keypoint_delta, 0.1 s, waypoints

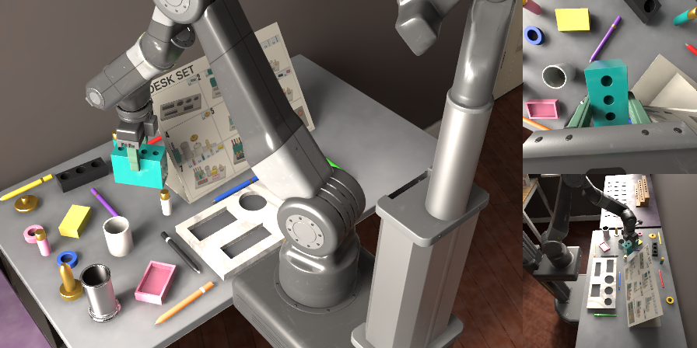R -284 959 1124, -6 100 4, 16 -3 99, 50. Base. Camera 1926, -1 67 74, 100 2 0

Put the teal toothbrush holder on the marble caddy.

R549497473517501506483501488 B500500500
